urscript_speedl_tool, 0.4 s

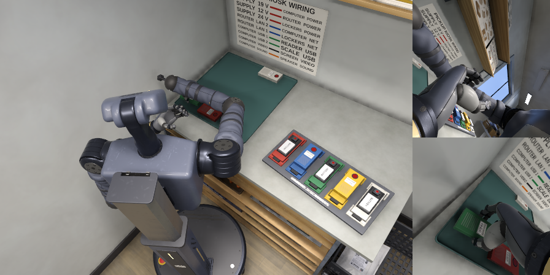R -241 1113 1076, 0 100 0, 59 0 81, 51, tips 15 14 124, 24 80 125, 6 81 125, -9 40 58, -21 40 53. L -243 872 734, 71 -38 -60, -49 34 -80, 52, tips 15 -14 124, 21 -80 125, 4 -80 125, -12 -81 122, -27 -83 109. Base. Camera 1154, -12 80 58, 99 15 0

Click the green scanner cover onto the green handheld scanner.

speedl(in_tool([-0.120, 0.043, -0.120, -0.01, 0.01, -0.23]), a=5) # right
rq_move(158) # right
set_thumb([0.000, 0.000, 0.000]) # right
set_index([0.000, 0.000, 0.000]) # right
set_middle([0.000, 0.000, 0.000]) # right
set_ring([-0.002, 0.001, -0.001]) # right
set_little([-0.001, 0.002, -0.002]) # right
speedl(in_tool([0.000, 0.000, 0.000, 0.00, 0.00, 0.00]), a=5) # left
rq_move(117) # left
set_thumb([0.000, 0.000, 0.000]) # left
set_index([0.000, 0.000, 0.000]) # left
set_middle([0.000, 0.000, 0.000]) # left
set_ring([0.000, 0.000, 0.000]) # left
set_little([0.000, 0.000, 0.000]) # left
set_base([0.000, 0.000, 0.000])
